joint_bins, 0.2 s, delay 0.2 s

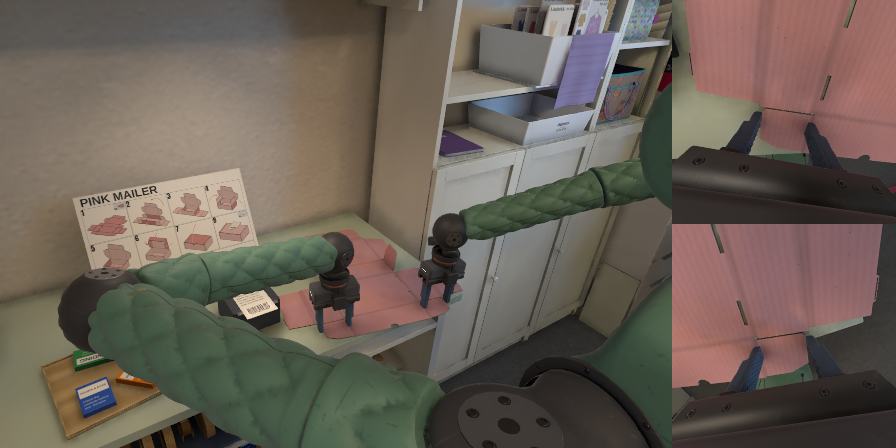R joints 93 47 -115 110 84 -65 65, 707 -210 14, 0 4 -100, -2 -100 -4, 60. L joints 82 36 -101 105 80 -75 64, 725 74 14, -1 -4 -100, -11 -99 5, 61. Torso joints 646. Base. Camera -66 473 782, 78 -39 -49, -42 -91 4

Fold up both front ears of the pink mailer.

129 132 126 139 101 135 148 138 128 132 126 140 104 136 145 139 128 128 128 128
